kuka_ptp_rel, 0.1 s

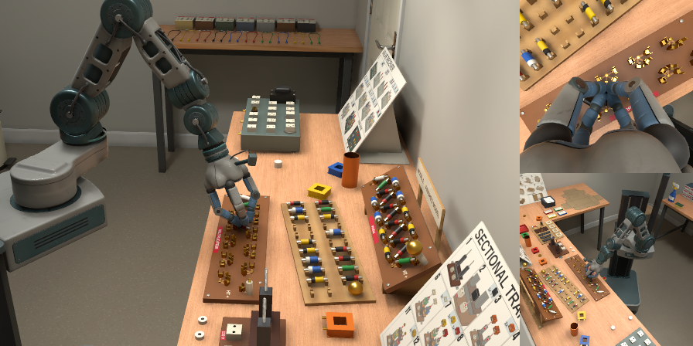R joints -19 78 23 129 10 3 156, 379 -325 52, 6 -44 -89, -78 54 -32, 5, tips 0 -12 157, 12 0 157, 0 12 157, -12 0 156. Torso joints 582. Base. Camera -587 -1161 794, 70 57 -44, 64 -77 1

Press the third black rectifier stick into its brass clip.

PTP_REL {A1 0.09, A2 -0.18, A3 0.87, A4 -0.20, A5 0.04, A6 -0.61, A7 0.19}
GRIP(0.0)
SET_index({index_x 0.1, index_y 0.0, index_z -1.0})
